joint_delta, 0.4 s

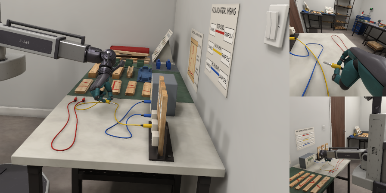R joints -5 82 103 -45 -86 138, 663 -103 52, 40 -23 -88, -49 -87 1, 0, tips 18 36 104, 20 59 104, 7 33 70, -8 29 65, -17 31 57. Torso joints 604. Base. Camera 1018 -1349 467, -15 95 -28, 98 17 6

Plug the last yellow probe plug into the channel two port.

R444500498496584414500t500507496i501493496m500500500r499500499l501500501 B500500500
